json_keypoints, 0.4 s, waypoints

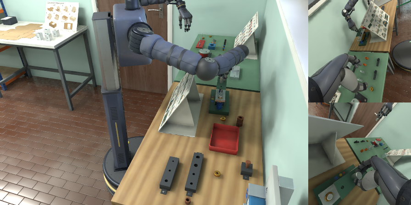R 520 -141 976, -3 0 -100, -9 100 1, 16, tips 15 30 124, 23 62 126, 5 61 125, -10 43 56, -22 42 51. L 418 399 1093, 0 0 -100, -33 94 0, 57, tips 15 -11 124, 24 -82 125, 6 -83 126, -10 -40 66, -21 -40 59. Base. Camera -6 -1329 1672, 9 82 -56, 99 -13 -4
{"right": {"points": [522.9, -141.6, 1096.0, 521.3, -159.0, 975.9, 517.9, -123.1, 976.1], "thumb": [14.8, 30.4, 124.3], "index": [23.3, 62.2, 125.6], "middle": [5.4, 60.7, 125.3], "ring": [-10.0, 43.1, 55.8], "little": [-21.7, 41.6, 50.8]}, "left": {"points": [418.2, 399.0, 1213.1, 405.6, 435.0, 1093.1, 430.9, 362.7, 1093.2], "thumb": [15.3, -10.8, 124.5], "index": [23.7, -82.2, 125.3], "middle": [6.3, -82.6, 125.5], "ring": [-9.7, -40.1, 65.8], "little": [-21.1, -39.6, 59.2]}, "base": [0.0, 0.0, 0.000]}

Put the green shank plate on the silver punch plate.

{"right": {"points": [522.2, -142.4, 1094.2, 519.7, -151.1, 974.1, 517.1, -130.1, 974.5], "thumb": [18.0, 55.1, 115.2], "index": [20.8, 45.7, 119.2], "middle": [5.5, 52.7, 122.1], "ring": [-10.4, 42.8, 55.7], "little": [-21.0, 40.8, 51.7]}, "left": {"points": [417.4, 399.0, 1213.4, 405.0, 434.9, 1093.3, 430.2, 362.8, 1093.5], "thumb": [15.3, -11.1, 124.5], "index": [23.7, -82.4, 125.3], "middle": [6.2, -82.9, 125.5], "ring": [-9.8, -40.2, 65.4], "little": [-20.9, -39.6, 59.3]}}
